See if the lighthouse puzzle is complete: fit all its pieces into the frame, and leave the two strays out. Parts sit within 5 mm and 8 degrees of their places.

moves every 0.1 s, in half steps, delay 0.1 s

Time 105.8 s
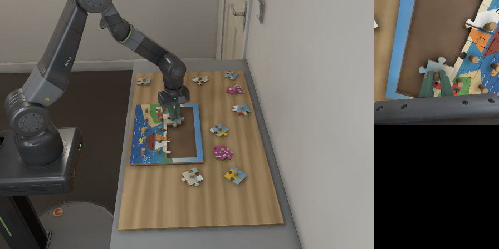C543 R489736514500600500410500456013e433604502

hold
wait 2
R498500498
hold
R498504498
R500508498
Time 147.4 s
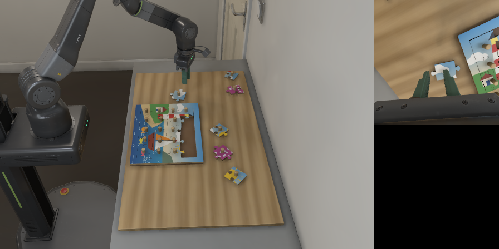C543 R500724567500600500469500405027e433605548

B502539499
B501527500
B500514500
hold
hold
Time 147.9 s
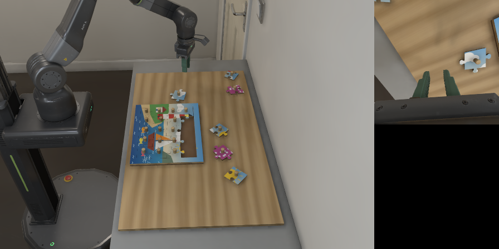C543 R500724582500600500468500405027e433605560

hold
hold
hold
hold
hold
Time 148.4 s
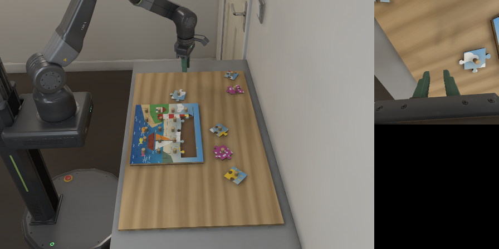C543 R500724582500600500468500405027e433605560

R521500503500496500500
R544502509500490500500
R567504514500486500500
R584502517500484498500
R594504520500482498500
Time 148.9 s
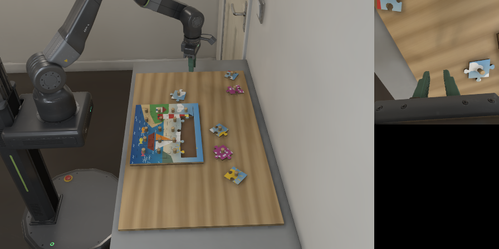C543 R512725584500600500476500403027e441613563

R597504523502480498500
R599506523502480498500
R598504521500480498500
R592504520500482498500
R580502518502484498500
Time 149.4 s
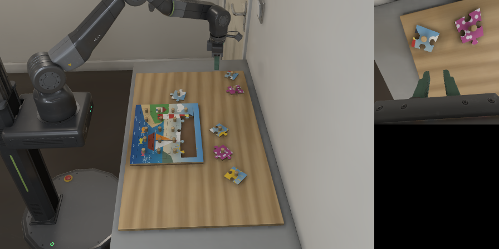C543 R539727590501600499495499400027e458635567

R559502513502488498500
R539500506502492498500
R519498503
R504498499500498498500
hold
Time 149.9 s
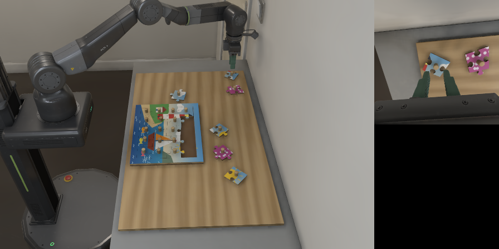C543 R552727593502600500503500400027e463647568

hold
R500522500
R500546500
R500552498
R500538498
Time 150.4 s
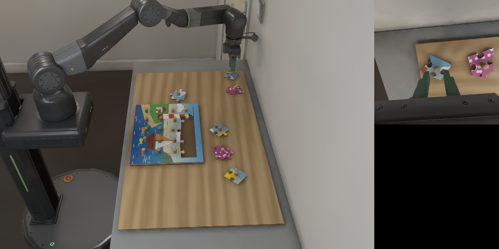C543 R552734593502600500504500400027e465651569

R498524498
R498510498
hold
hold
R500498498500500500473
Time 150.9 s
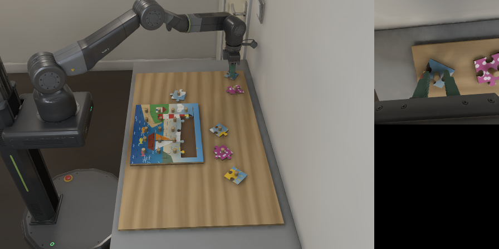C543 R552739593502600500504500400027e465653569

hold
hold
hold
hold
hold
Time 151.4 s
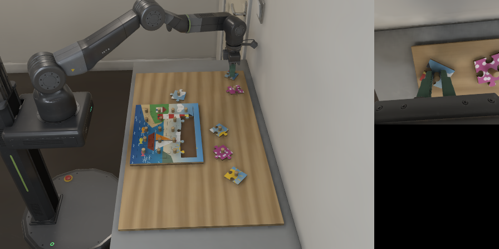C543 R552739593502600500504500400013e465653569

hold
hold
R498466498
R495438495
R484442474502496500500
R470468452500492500500
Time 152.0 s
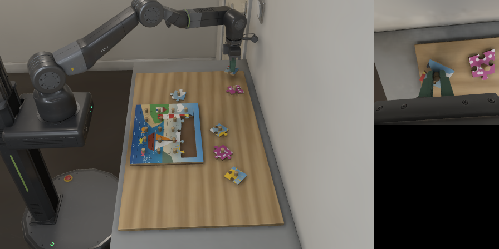C543 R550730590502600500506500400013e463646567

R457480430500486500500
R446486413500482500500
R440488400500482500500
R435492399500480500500
R435494397498480500500
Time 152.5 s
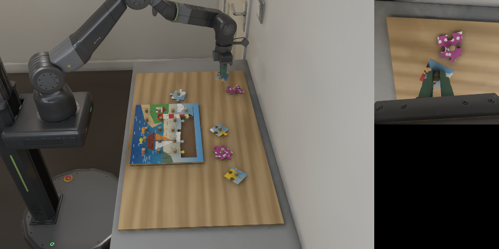C543 R536727568503600501521501402013e454623555

R435496397498480502500
R435496397500480502500
R437498397500480500500
R437500397498480500500
R437500398498480500500
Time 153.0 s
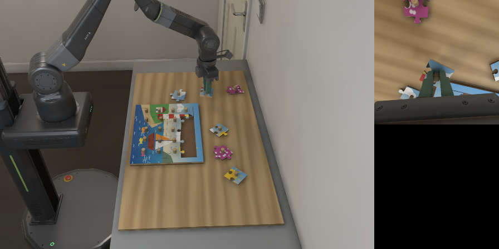C543 R518727540502600501540500408013e445609540

R438502402500480500500
R443502408500482500500
R453504422498486500500
R462506441498488500500
R474510462498492500500
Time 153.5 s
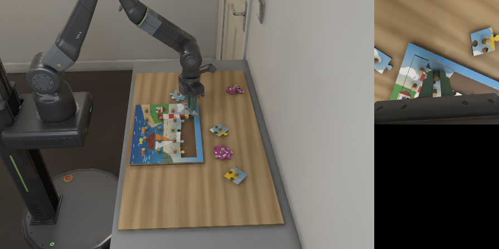C543 R504728517502600501554500416013e439602529

R484514478500496500500
R492530489500498500500
R495540497
R498528502
R498508502
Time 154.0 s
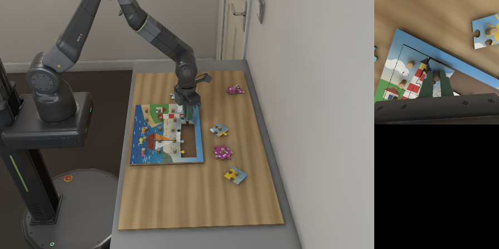C543 R502736514502600501555500417013e443605527

hold
hold
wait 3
R500498502
hold
R498500500
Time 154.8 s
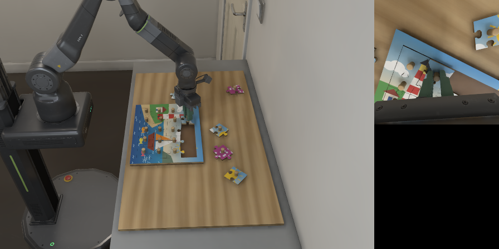C543 R502736514502600501555500417013e443605527

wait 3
R498498498
R498502498
R498506498
R498510500
R498510500
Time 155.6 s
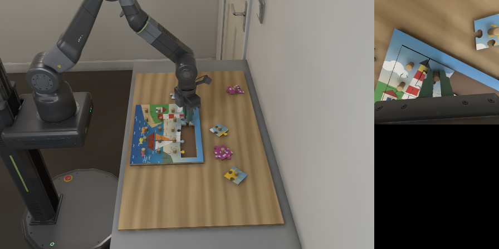C543 R502737514502600501555500417013e444606527

R498506500
hold
hold
R498500500500500500515
hold
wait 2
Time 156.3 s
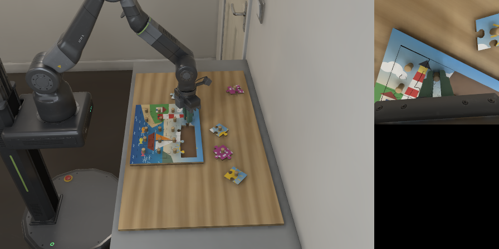C543 R502738514502600501555500417023e445607527

hold
R498498500
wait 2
R498472500
R497446505500502500500
R492440524500504500500
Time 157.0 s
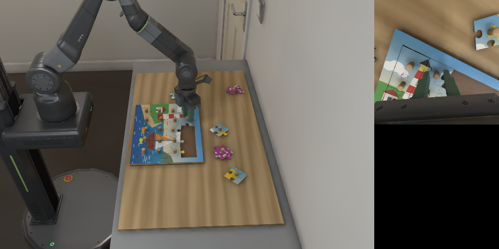C543 R502732515502600501555500416028e441603527

R487452547500508500500
R481468570498512502500
R477480589498514502500
R475490601500516502500
R472496604500516502500
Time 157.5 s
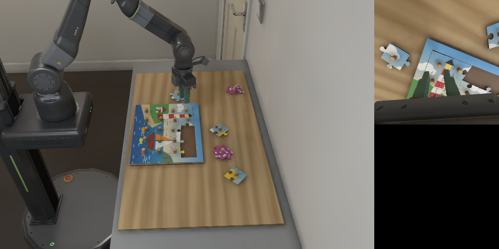C543 R497724535501600500545500411028e433598537

R473502597500516502500
R477506585500514500500
R484512563500510500500
R488516542502508500500
R493510521
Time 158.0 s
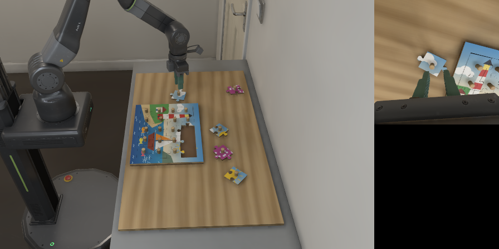C543 R492727556500600500534499406028e431599548

hold
hold
hold
hold
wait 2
R499498496
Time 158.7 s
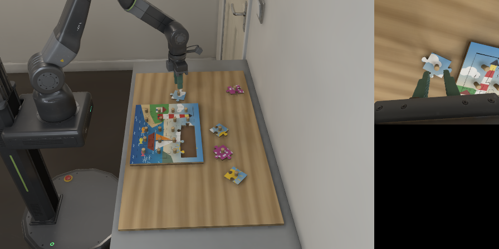C543 R492727557500600500534500406028e431599548

hold
hold
hold
R496524501
R496550501
R498552500
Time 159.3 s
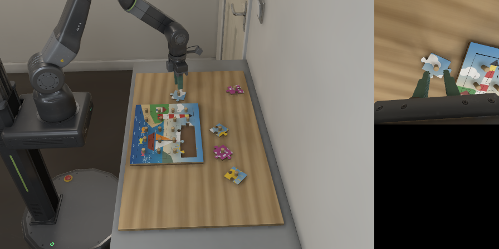C543 R492731557500600500534500406028e434602550

R498538498500500500500
R498524498
R498512498
hold
R498500498
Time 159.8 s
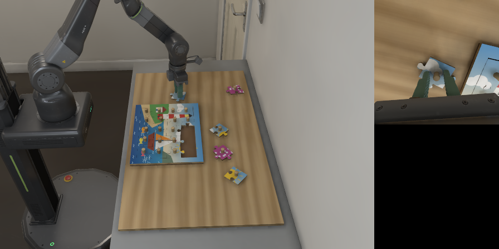C543 R492739557500600500534500406028e438605551

R500500498500500500473
hold
R498498500
hold
hold
